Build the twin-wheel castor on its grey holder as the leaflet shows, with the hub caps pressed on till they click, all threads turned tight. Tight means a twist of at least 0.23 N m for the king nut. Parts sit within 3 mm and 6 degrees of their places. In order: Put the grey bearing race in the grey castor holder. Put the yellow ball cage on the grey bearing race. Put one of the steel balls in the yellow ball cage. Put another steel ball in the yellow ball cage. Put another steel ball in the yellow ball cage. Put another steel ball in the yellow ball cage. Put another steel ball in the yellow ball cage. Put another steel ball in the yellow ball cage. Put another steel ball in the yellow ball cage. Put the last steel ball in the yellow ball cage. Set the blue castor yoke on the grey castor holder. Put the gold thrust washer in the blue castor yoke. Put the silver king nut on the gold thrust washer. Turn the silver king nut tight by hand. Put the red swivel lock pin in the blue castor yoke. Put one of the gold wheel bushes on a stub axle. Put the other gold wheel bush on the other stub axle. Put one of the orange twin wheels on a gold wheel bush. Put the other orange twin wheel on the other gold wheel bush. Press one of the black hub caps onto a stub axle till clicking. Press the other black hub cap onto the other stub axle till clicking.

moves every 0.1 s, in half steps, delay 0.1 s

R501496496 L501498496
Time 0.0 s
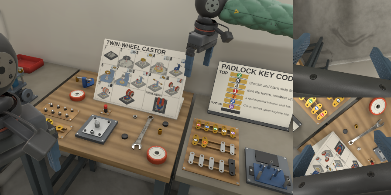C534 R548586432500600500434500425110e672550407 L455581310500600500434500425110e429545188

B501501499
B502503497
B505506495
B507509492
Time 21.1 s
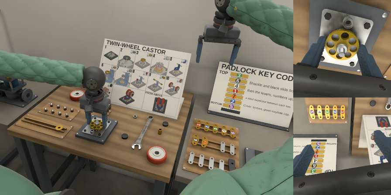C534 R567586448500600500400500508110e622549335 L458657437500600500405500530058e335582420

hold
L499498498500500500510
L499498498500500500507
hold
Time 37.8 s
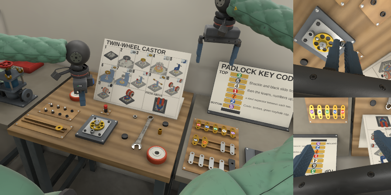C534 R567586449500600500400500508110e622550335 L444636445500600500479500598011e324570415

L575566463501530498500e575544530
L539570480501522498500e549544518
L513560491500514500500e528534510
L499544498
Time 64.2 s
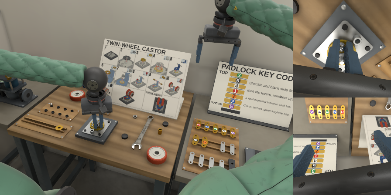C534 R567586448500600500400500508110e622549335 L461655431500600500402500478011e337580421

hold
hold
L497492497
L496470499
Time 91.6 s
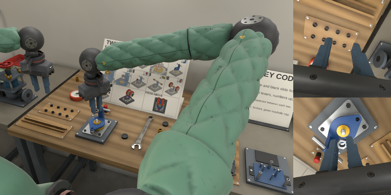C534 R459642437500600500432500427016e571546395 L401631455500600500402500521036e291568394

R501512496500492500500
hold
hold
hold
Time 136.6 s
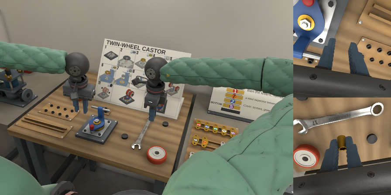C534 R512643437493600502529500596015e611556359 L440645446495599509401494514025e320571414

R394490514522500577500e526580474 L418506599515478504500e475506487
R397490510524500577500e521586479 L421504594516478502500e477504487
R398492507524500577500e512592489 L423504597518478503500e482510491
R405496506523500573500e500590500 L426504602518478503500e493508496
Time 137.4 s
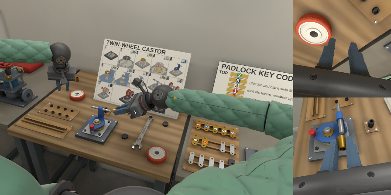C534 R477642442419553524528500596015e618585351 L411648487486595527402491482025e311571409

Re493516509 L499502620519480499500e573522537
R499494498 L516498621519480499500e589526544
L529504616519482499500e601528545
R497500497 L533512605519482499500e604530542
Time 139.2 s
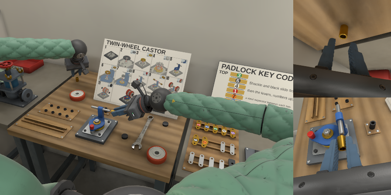C534 R475644442417550525529500596015e617587351 L413653535477587544411500454025e338578421

R479498507 L499538496
R481498503 L499528498
R485498500500498500500 L499514498
hold
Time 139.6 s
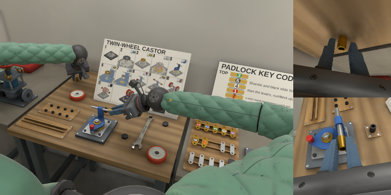C534 R472644443417550525529500596015e615587354 L413660535477587544411500454025e339582421

R499498498500500500500 L499496498
L501498496500500500483
L499498498
hold
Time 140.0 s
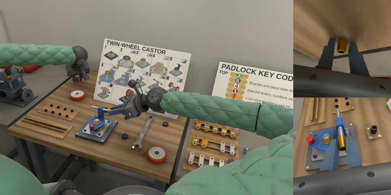C534 R472644444417550524528500596015e615587355 L413661534477587544411500454025e339583421

hold
hold
hold
hold
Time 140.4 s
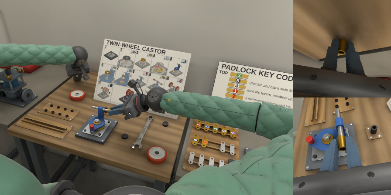C534 R472644444417550524528500596015e615587355 L413661534477587544411500454015e339583421

L499496498
hold
L499494498
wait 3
R485496502
R474496505
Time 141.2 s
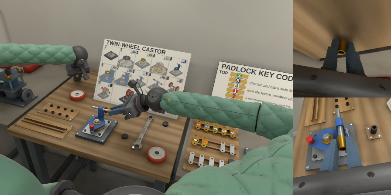C534 R472644444417550524528500596015e615587355 L413661534477587544411500454015e339583421

R467498505
R472498504
hold
R492498498e490506514
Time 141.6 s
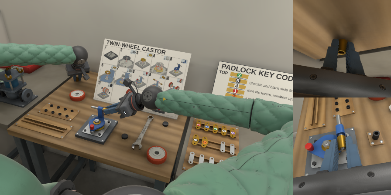C534 R467644445417550524528500596015e612586360 L413661535477587544411500454015e339583421

Re493504510
hold
hold
R497498497500500500510
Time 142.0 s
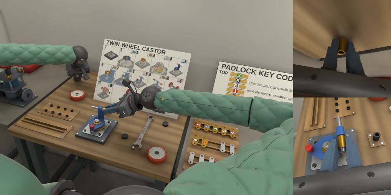C534 R466644445417550525528500596015e612585360 L413661534477587544411500454015e339583421

R497498497500500500509
hold
hold
R499492498501500498500 L499492498501500498500
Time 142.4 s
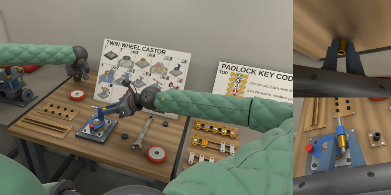C534 R466644445417550524528500596024e612585360 L413661534477587544411500454015e339583421

R502470494498500493500 L502466494499496489500e506496502
R510452486494500484500e498452508 L504436487494492477500e487488494
R541464460488500461500e504452493 L514414456487488457500e462492489
R572492435483500437540e511456482 L528412423480482440500e436506476
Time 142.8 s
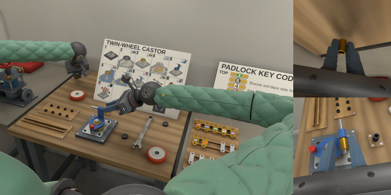C534 R467639444419554523528501596024e612579360 L414655534482589542413506451015e336580420

R595514423478500425540 L539432391473478434500e426530469
R599524422476500423540 L547466372467478434500e429552465
R599530422476500423536 L549492364462478437500e432560462
R599526422476500423500 L551496363459478439500e437566459
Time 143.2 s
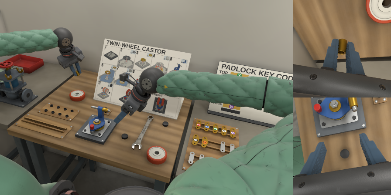C534 R485641430454588513528500596070e614567356 L422642513518595526429531436015e318583413

R602522419475502420500 L551496358454478441500e445574459
R600518418476500423500 L549492358449480444500e450576457
R597524421476500423500 L547492355447484445500e456578456
R587528429476500429500 L546490359446486449500e463578456
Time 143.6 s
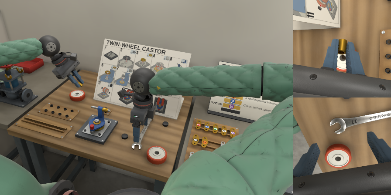C534 R506646414507600498530500596087e610555360 L432641484554584503455532416015e304595403

R562532451483500443500 L546494361441488452500e472582459
R532530474488500461500 L545498371442492456500e482584462
R514518487493500479500 L543512408459496470500
L536524454478498483500
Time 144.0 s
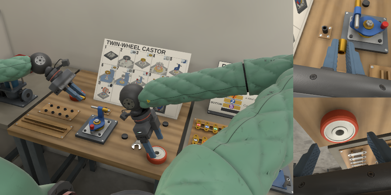C534 R519652404545588487530499595087e602551370 L442640456579558481471508405015e296610393

L526520480490500493500
hold
hold
hold
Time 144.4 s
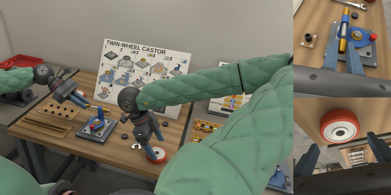C534 R520653403548587486530499595087e600551371 L447643451583550475472500404015e297616392

R496518499 L508496494501500502500
R496536499498500499500 L517496492503500505500
R499540498 L523496492
R501530498 L521496493
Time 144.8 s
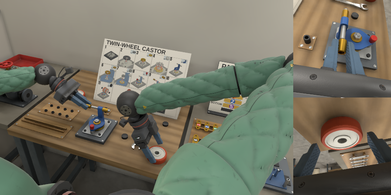C534 R519658403548586485530500595087e599553373 L449643450582552476472501404015e298615393

R499516498
R499504498
hold
R499498498500500500479
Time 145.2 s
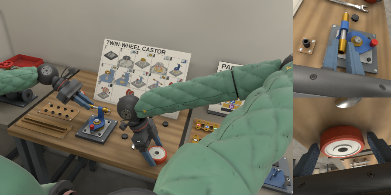C534 R519662403548586485530500595087e599556374 L451643449582552476472501404015e299615394

L501498498
hold
R501496498
hold
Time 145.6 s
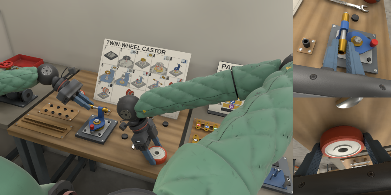C534 R519662403548586485530500595074e599556374 L451643449582552476472500404015e299615394

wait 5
R501496498
hold
hold
hold
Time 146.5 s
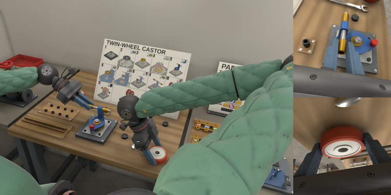C534 R520662403548586485530500595074e599556374 L451643449582552476472500404015e299615394

L512496495
L524496490
L528498489
L524498490
L514496494
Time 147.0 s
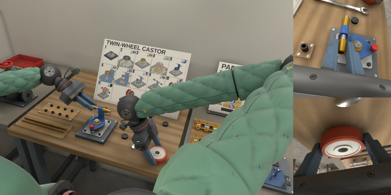C534 R520662403548586485530500595074e599556374 L455643448582552476472500404015e302616396

L505496495500500500500
hold
hold
hold
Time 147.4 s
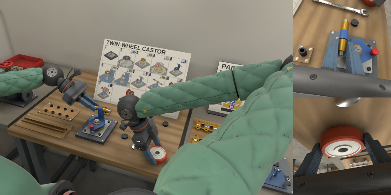C534 R520662403548586485530500595074e599556374 L457643448582552476472500404015e303616397

hold
hold
hold
hold
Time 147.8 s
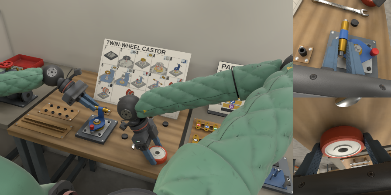C534 R520662403548586485530500595074e599556374 L457643448582552476471500404015e303616397

L499496498500500500510
L499496498500500500509
hold
hold
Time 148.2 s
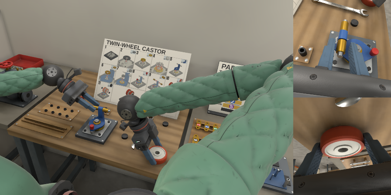C534 R520662403548586485530500595074e599556374 L457643448582552476471500404025e303616397

R499488498503500505500 L498490499502500501500
R496464499504500514500 L498468501505500504500
R491440504508500529500 L488454511516502511500e503454518
R478424512514500552500 L464466538537506525500
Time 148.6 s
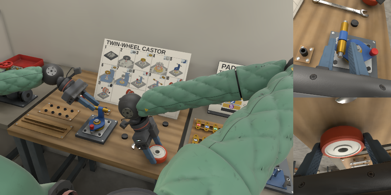C534 R519659403544589486530500595074e602555371 L457641448582553476471501404024e303614397

R465422528520500570500e579514389 L443490563552510538540
R448436550522500575500e566528406 L431510574558512545540
R435458567522500575500e542544439 L428520577555514549540
R426480579522500575500e532556459 L425524581552518552540
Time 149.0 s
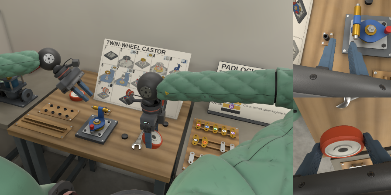C534 R512644409502600498529501596074e617557350 L447638459565575493463524410032e301598400

R422488584524500577500e519562476 L425522583551520556534
R425490583524500577500e512566489 L428520579546522559500
R427488581524500575500e504576501 L428516577541522560500
R431490574524500571500e498570516 L436516573535522560500
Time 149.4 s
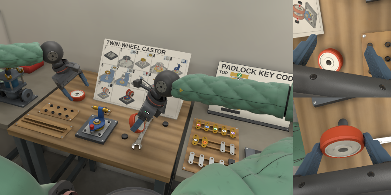C534 R497641426450586512528502596074e622568343 L431643477532593517439534429087e304585404

R438496566521502564500e489566524 L446518572531522561500
R450510546517502544500e483560531 L478524562526522561500
R460524522509502526500e484554529 L508532546523520558500
R476518506 L516532525516514546500
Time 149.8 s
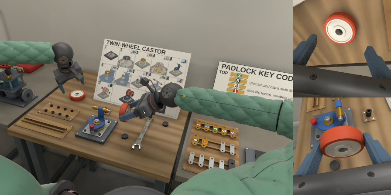C534 R485641439420555523527500596074e621580345 L421648492496593536417517446087e314576411

L506526508510508530500
L497514497504504516500
R495496496500500500500
hold
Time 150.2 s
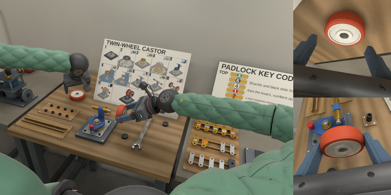C534 R482644441417551524528500596074e620583347 L423653495477587544412500453087e325574416

R498498499
hold
hold
L499498498
